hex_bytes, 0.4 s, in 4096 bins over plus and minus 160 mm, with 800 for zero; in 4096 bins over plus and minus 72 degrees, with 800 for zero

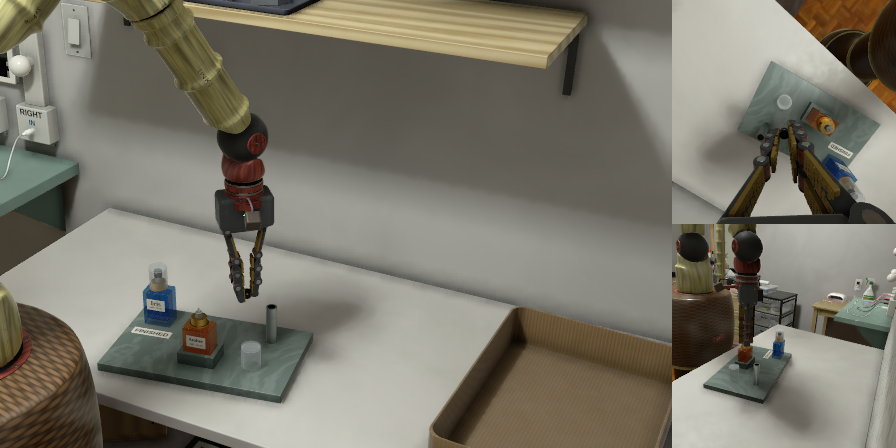R -131 833 1442, 1 100 1, -96 1 -29, 13. Camera 990, 1 44 90, 100 -3 0

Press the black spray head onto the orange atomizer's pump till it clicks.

7E5B6581280280AAD9F12
